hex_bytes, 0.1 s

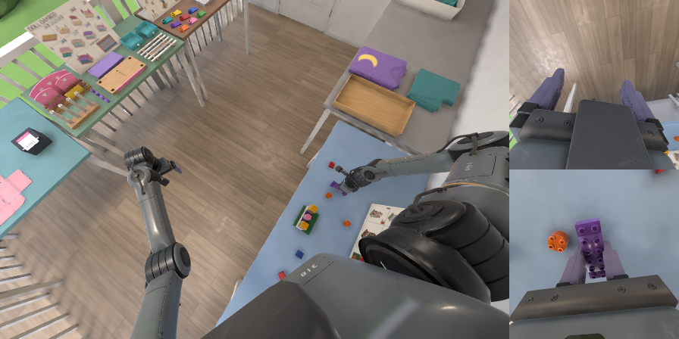R 472 925 207, 1 100 0, 65 0 76, 31. L -397 751 226, 0 100 0, 85 0 53, 94. Base. Camera 1731, 0 95 32, 100 0 0

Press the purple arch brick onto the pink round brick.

8157697577FC8008D9FFF800800800800800800000800800800
